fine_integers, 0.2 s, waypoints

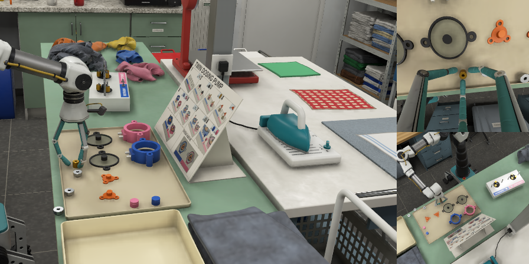R 339 -536 21, 0 0 -100, -70 -71 0, 32, tips 0 -22 200, 19 11 200, -19 11 200. Base. Camera 61 -1924 752, 41 82 -40, 91 -42 7
33927,-53578,2116,29061,-11884,12,3179,0,-2225,19951,1912,1125,19954,-1946,1120,19973,0,0,0

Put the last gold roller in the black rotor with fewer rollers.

33849,-53575,2138,29124,-11907,-36,111,0,-1039,19950,885,574,19957,-853,475,19988,2,-48,2
